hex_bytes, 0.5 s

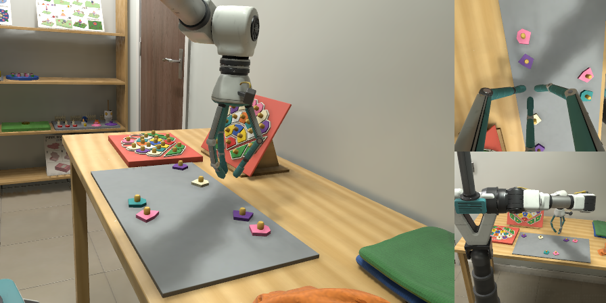R 18 261 791, 0 100 0, -99 0 16, 22, tips 0 -18 199, 15 8 199, -15 9 199. Base. Camera 1125, 2 26 96, 100 -6 0

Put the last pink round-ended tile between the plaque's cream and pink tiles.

BDF4BD9007F37F69A5DFF800800800800800800800800800800800800
